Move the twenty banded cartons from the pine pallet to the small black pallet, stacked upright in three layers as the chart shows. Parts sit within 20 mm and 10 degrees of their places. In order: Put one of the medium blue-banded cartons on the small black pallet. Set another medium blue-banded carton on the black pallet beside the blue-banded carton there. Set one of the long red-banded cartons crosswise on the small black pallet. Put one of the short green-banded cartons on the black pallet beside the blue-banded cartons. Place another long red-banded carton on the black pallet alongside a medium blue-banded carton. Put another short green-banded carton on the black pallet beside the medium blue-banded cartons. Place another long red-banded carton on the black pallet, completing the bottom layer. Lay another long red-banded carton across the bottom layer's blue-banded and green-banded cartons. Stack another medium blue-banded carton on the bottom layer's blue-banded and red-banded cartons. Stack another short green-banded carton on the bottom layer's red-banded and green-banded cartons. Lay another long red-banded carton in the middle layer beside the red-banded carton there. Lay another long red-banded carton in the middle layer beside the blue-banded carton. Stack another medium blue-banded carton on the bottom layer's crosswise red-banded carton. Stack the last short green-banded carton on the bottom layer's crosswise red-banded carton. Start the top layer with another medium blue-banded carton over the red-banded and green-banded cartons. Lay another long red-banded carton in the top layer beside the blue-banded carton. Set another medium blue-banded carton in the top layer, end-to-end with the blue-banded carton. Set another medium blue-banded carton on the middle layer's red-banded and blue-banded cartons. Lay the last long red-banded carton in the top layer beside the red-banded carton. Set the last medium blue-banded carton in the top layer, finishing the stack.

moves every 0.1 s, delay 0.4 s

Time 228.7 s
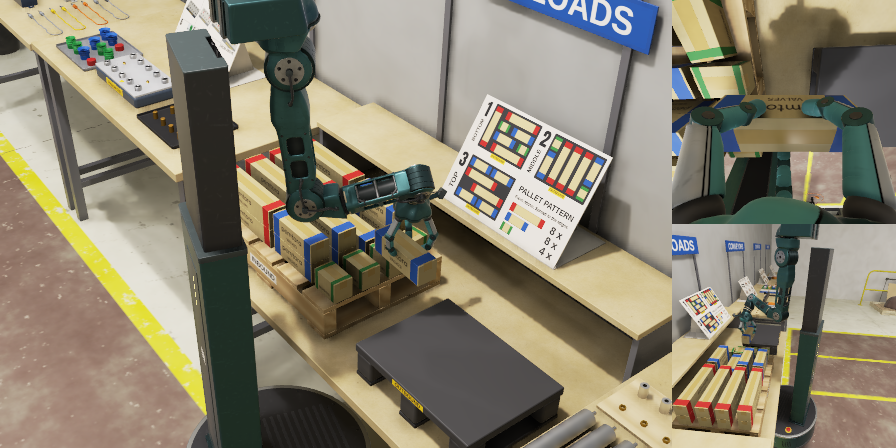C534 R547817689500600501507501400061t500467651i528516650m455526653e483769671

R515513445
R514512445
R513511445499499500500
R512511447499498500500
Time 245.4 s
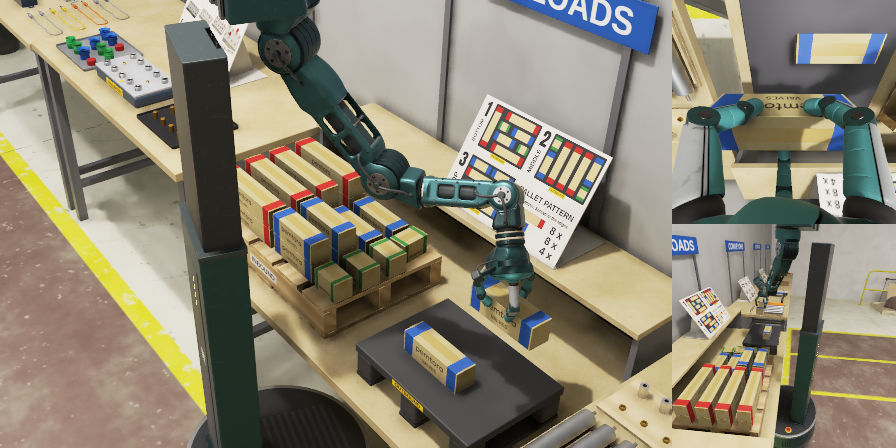C534 R591796606502600501490499599064t500464651i530517651m456525653e527740649

R499506501e500507500
R500514500e501515500
R500521500e501521499
R500526500e500522499
R500524500e500521500
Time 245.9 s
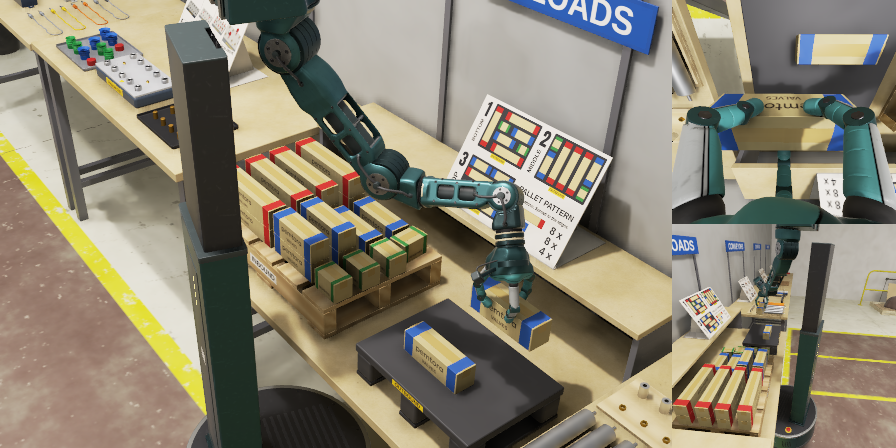C534 R591796606502600501490499599064t500464651i530517651m456525653e527740649

R500521500e500521500
R500519500e500521500
R499519501e500521500
R500518501e500520500
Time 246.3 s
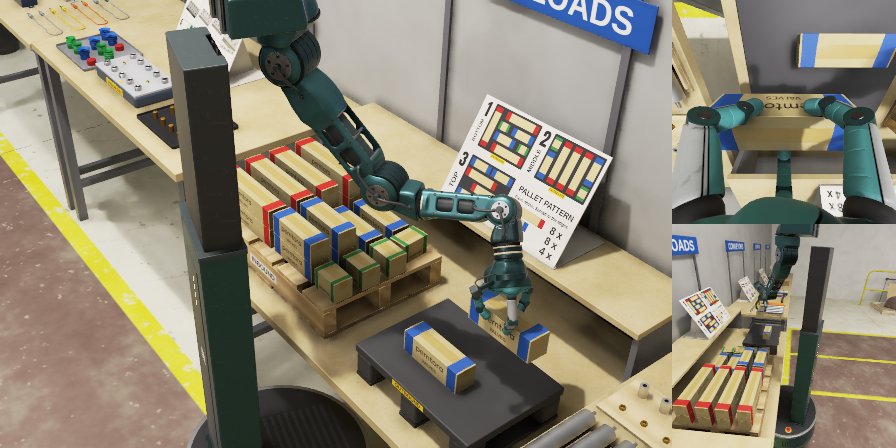C534 R591806606501600501490499599064t500464651i530517651m456525653e527747649

R500519500e501520499
R500518500e501520499
R499517500e500521499
R500511500e500520499
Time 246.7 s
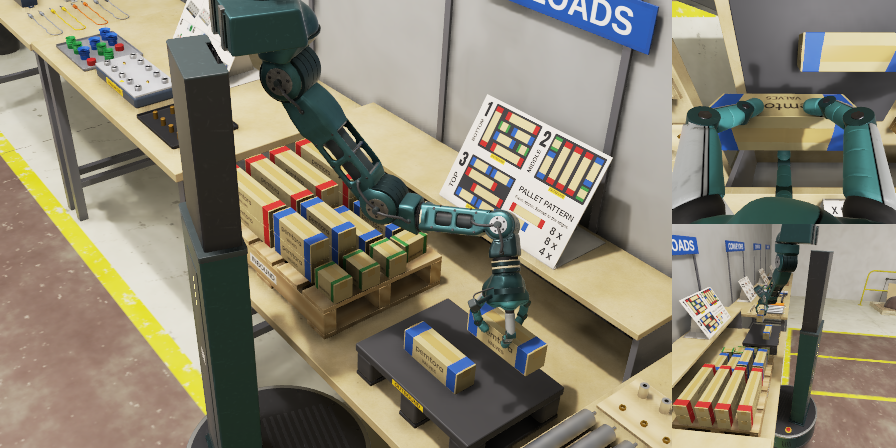C534 R591815606502600501490499599064t500464651i530517651m456525653e527756649

R499505500
hold
hold
hold
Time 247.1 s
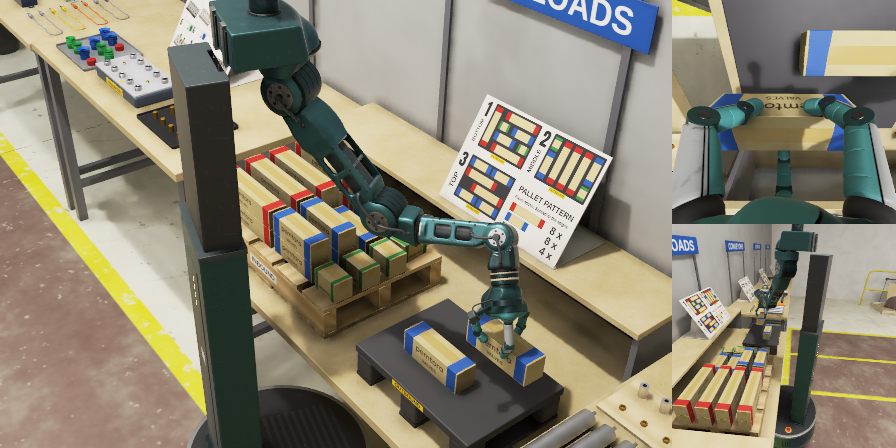C534 R591822606502600501490499599064t500464651i530517651m456525653e527764649

hold
R500505501501499500500
R501512502
R500521502
R500528501500500500500
